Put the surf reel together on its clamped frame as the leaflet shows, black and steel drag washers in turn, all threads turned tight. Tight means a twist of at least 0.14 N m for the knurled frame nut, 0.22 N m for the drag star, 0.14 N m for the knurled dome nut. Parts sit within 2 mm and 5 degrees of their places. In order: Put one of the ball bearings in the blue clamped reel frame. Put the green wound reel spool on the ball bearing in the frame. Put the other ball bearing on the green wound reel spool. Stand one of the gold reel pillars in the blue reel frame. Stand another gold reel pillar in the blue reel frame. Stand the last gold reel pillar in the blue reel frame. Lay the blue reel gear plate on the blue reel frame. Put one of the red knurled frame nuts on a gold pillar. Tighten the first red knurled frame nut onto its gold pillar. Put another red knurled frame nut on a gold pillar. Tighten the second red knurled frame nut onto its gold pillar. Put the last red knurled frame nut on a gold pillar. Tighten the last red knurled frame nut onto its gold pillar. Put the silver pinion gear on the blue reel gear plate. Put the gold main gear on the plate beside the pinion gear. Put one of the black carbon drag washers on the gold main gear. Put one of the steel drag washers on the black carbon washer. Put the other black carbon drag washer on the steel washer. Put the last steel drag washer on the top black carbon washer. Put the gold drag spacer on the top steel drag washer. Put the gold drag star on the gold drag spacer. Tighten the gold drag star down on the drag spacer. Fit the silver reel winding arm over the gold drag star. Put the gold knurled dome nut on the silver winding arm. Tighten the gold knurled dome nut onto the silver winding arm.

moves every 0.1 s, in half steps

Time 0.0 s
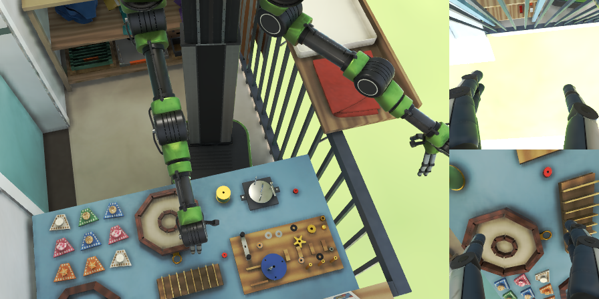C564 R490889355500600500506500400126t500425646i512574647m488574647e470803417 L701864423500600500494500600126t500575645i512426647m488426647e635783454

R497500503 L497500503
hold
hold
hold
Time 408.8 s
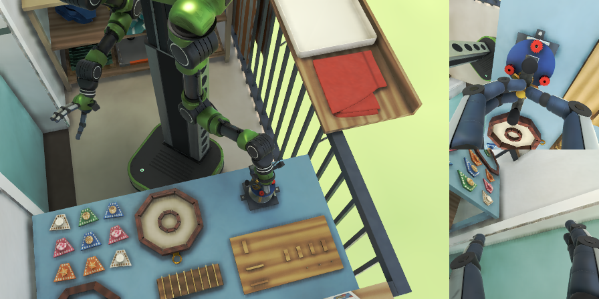C564 R365865450455514412470405500126t500425646i512574647m488574647e415834580 L550884403494599513540514409003t500510628i512495628m488485630e488856468

L499500501499540499500t500483487
L499500501499542499500i500506497
L499500501499542499500t500483487i500502501m500519489
L499500501499542499500
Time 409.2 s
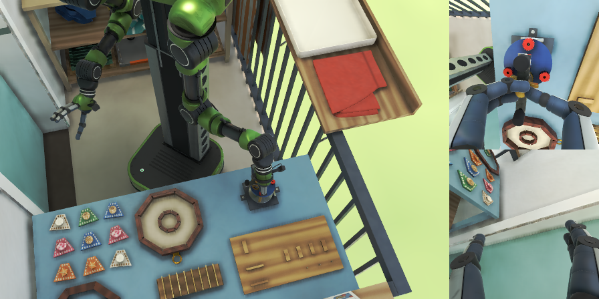C564 R365865450455514412470405500126t500425646i512574647m488574647e415834580 L549884403497599514519514403000t500509627i512499625m488485631e488856467

L500500503499536499500
L500502503
Li500501502m500519487
L500502503500506500500
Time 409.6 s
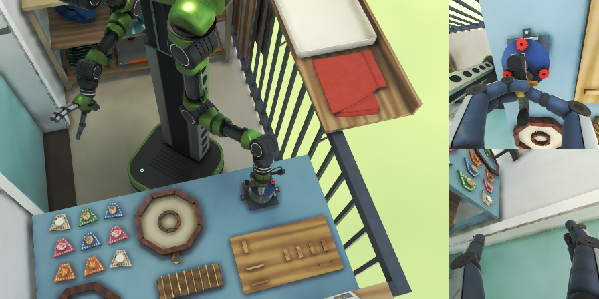C564 R365865450455514412470405500126t500425646i512574647m488574647e415834580 L549884402499599514505514401000t500509627i512499625m488485631e489856467

hold
hold
L502502504i500500503
L499502501500500500500
Lm500520486
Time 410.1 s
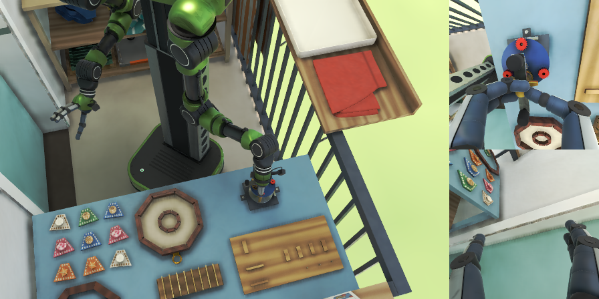C564 R365865450455514412470405500126t500425646i512574647m488574647e415834580 L549884402499599515505515401000t500509627i512499626m488485631e489856467

hold
L500502503t500484488i500499503m500521484
Lt500490493i500500502m500514491
Lt500498499i500500501m500503499
Lt500501500i500499500m500499500
Lt500502500i500497500m500497500
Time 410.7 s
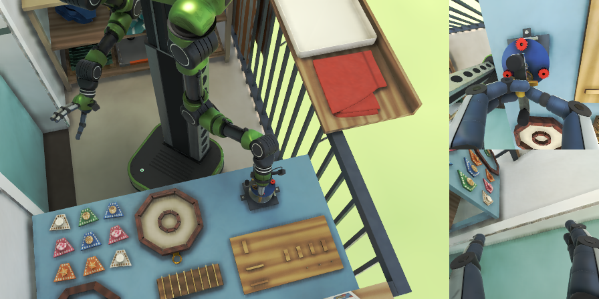C564 R365865450455514412470405500126t500425646i512574647m488574647e415834580 L549884402499599515505515401002t500510628i512499626m488484632e489856466

Lt500503499i500496500m500496500
Lt500506500i500489502m500494500
Lt500509500i500483504m500494499
Lt500507501i500481505m500498499
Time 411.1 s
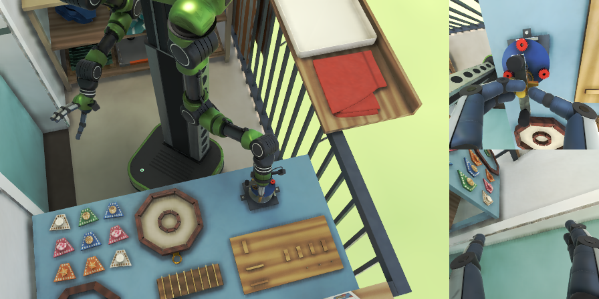C564 R365865451455514412470405500126t500425646i512574647m488574647e415834580 L549884403499599515504515401014t500516628i512491626m488479632e489856467

Lt500504501i500483505m500502499
Lt500501501i500495502
Li500501501
Lt500500501i500504500
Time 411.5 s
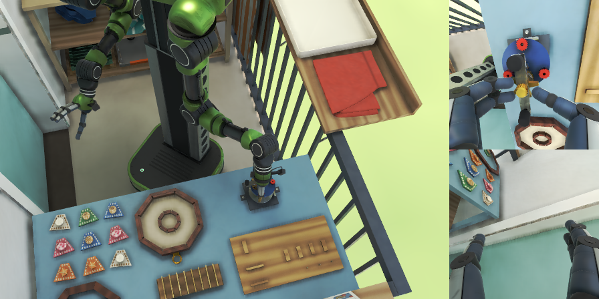C564 R365865451455514412470405500126t500425646i512574647m488574647e415834580 L549884403499599514504514401024t500520629i512478630m488480631e489856467

Li500503500
hold
hold
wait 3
L497482503499502499500t500507500i500493500m500494500
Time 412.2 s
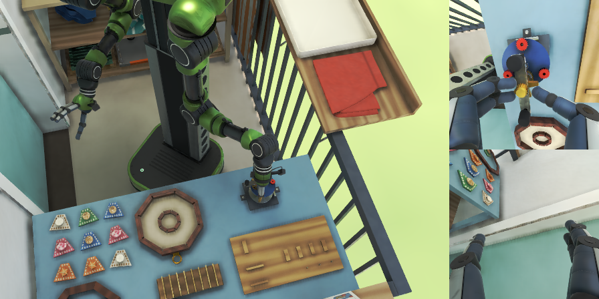C564 R365865451455514412470405500126t500425646i512574647m488574647e415834580 L549884403499599514504514401022t500520630i512481630m488480631e489856467

L496460507t500515503i500485503m500485503
L489434515499508499500t500523513i500478514m500478514
L482418522496514499500t500516513
L476414529492526500500i500490510
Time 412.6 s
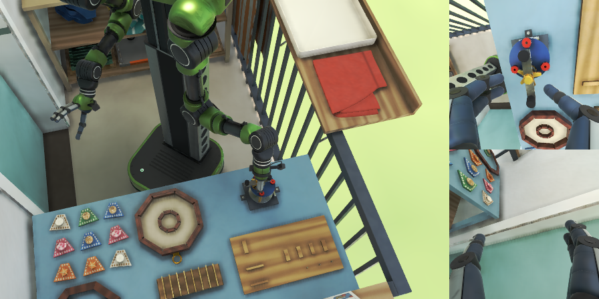C564 R365865450455514412470405500126t500425646i512574647m488574647e415834580 L548874405501599513500513401066t500541642i512459643m488459643e490856466

L470418535489534500500t500504504i500497503m500497503
L468426541486540501500
L465434544483540501500i500499501
L465442544477534498500
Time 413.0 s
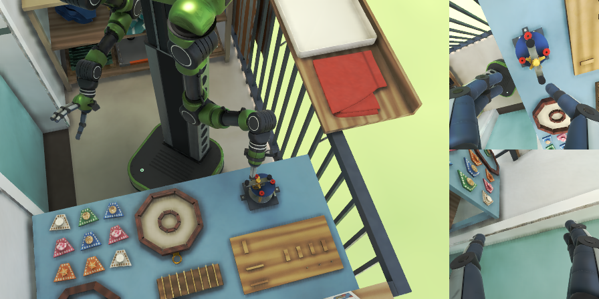C564 R365865451455514412470405500126t500425646i512574647m488574647e415834580 L542862411503600504479504402070t500544644i512457645m488457645e489856467

L466448540474528495500
L472458534474520495500
L478468526479514497500
L486482515486508498500
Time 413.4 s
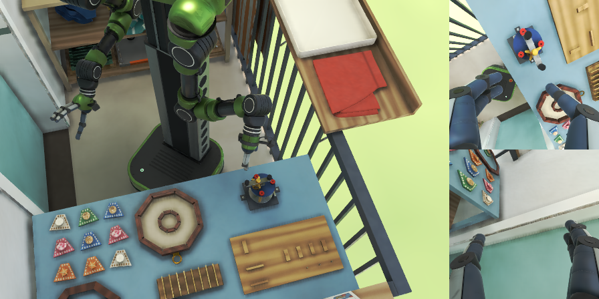C564 R365865451455514412470405500126t500425646i512574647m488574647e415834580 L538855416505599490468492405070t500544644i512457646m488457645e483856470

L493492507
hold
hold
hold
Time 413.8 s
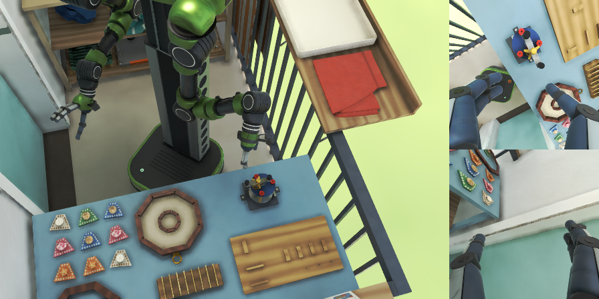C564 R365865451455514412470405500126t500425646i512574647m488574647e415834580 L538854416505599488467490406070t500544644i512457646m488457645e482856471

hold
hold
hold
hold
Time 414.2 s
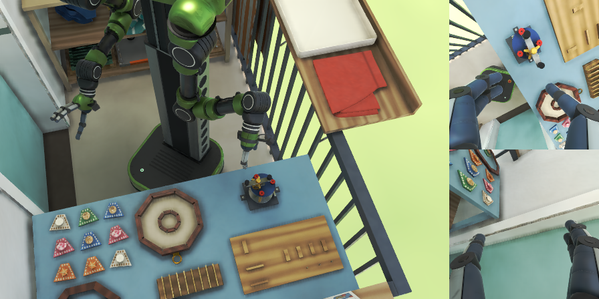C564 R365865451455514412470405500126t500425646i512574647m488574647e415834580 L538854416505599488467490406070t500544644i512457646m488457645e482856471

hold
hold
hold
hold
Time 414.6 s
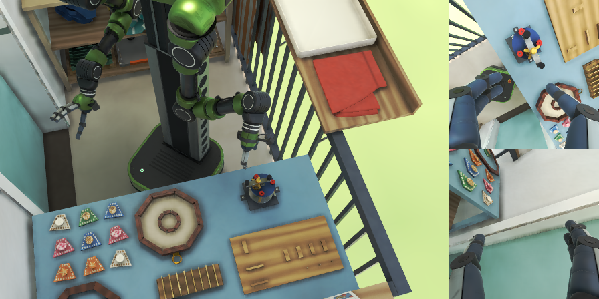C564 R365865451455514412470405500126t500425646i512574647m488574647e415834580 L538854416505599488467490406070t500544644i512457646m488457645e482856471

done
